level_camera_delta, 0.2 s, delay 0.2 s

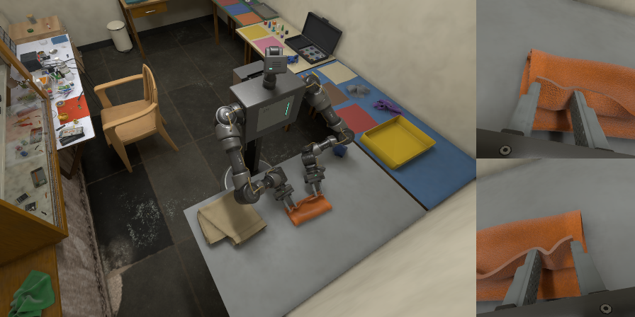R 315 1230 507, 50 45 -74, -84 6 -54, 34. L 485 1230 594, 25 46 -85, -95 -7 -32, 34. Base. Camera 2038, 1 83 56, 100 -1 0

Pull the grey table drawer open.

R482498532508500503500 L489499534508500503500
